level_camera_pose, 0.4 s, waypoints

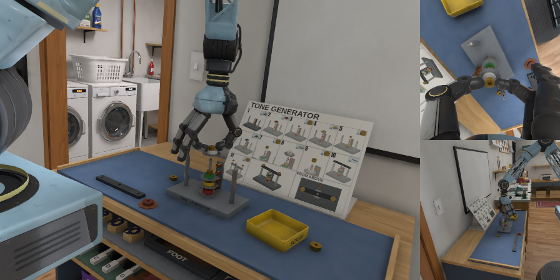R 28 249 825, 1 100 -1, -92 1 -38, 20, tips 0 -24 158, 30 95 177, 0 19 160, -30 95 176. Camera 411, 2 26 97, 100 -9 0
R507562456501600499408501462020t500500500i500500500m500500500r500500500

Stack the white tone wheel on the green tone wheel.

R507569456501600499408501462006t500507497m500491496
